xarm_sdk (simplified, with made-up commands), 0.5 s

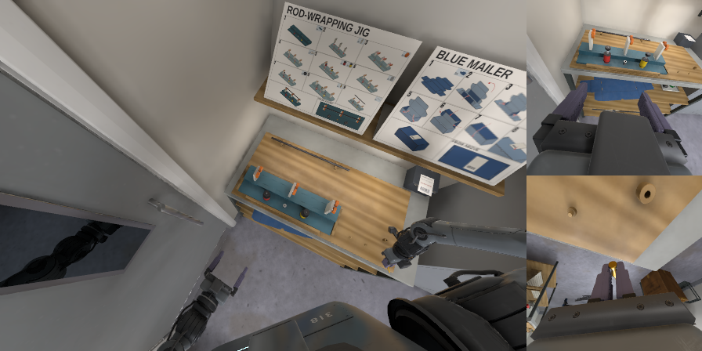R -7 -508 69, -38 6 -92, -14 -99 0, 13. L 201 104 201, 60 -68 -42, -75 -66 0, 94. Base. Camera 213 -17 958, 34 -11 -93, -31 -95 0
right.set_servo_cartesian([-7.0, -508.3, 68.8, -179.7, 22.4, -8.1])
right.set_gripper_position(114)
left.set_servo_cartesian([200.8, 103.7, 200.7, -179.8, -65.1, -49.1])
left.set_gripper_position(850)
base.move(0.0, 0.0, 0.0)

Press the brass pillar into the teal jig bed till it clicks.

right.set_servo_cartesian([71.5, -424.1, 124.9, -176.7, 1.3, -6.0])
right.set_gripper_position(0)
base.move(0.1, 0.1, 0.0)
